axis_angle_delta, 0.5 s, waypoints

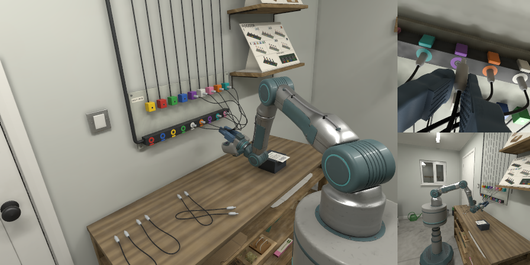R 715 -281 255, 92 -4 39, 4 100 2, 12. Base. Camera -81 679 716, 67 -66 -35, -72 -69 -9

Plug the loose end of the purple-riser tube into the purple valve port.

position: 3.3 -0.4 3.9; rotation: -0.10 -0.99 0.11 13.5; gripper: 0.0
base: 0.0 0.0 0.0
